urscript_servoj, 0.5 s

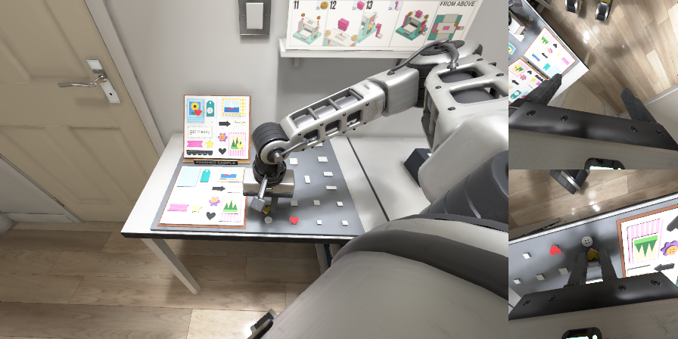R joints 92 62 -117 129 -105 70 -73, 320 -234 853, 0 -1 -100, 62 79 0, 23. L joints 144 26 -112 89 -43 97 -124, 388 110 1228, 0 0 -100, 0 100 0, 110. Torso joints 413. Base. Head -35 46. Camera 106 -46 1287, 57 -40 -72, -57 -82 0
servoj([1.6142, 1.0853, -2.0406, 2.2453, -1.8367, 1.2304, -1.2735]) # right
rq_move(202) # right
servoj([2.5172, 0.4571, -1.9577, 1.5455, -0.7527, 1.7003, -2.1679]) # left
rq_move(0) # left
set_torso([0.413])
set_base([0.000, 0.000, 0.0000])
set_head([-0.6097, 0.8049])

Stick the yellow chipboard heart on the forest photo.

servoj([1.5658, 0.7910, -1.9544, 2.0157, -1.7498, 1.2243, -1.2366]) # right
rq_move(214) # right
servoj([2.5175, 0.4571, -1.9573, 1.5462, -0.7518, 1.6999, -2.1669]) # left
set_base([0.000, 0.000, 0.0001])
